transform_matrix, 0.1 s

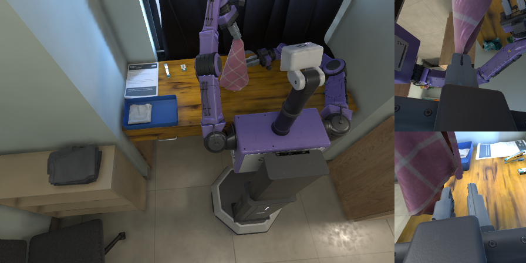R 590 -5 208, -17 98 -12, 99 17 0, 22. L 531 90 447, -32 -47 -82, 82 -57 0, 2. Base. Camera -342 318 1179, 47 0 -88, -8 -100 -4
right matrix: -0.016 0.985 -0.171 0.590 0.119 0.171 0.978 -0.005 0.993 -0.004 -0.120 0.208; gripper: 0.022
left matrix: 0.473 0.820 -0.323 0.531 0.672 -0.572 -0.469 0.090 -0.570 0.005 -0.822 0.447; gripper: 0.002
base: 0.000 0.000 0.000

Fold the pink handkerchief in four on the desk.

right matrix: -0.019 0.986 -0.167 0.588 0.108 0.169 0.980 0.026 0.994 0.001 -0.109 0.207
left matrix: 0.472 0.821 -0.322 0.530 0.673 -0.571 -0.470 0.090 -0.570 0.005 -0.822 0.448; gripper: 0.000
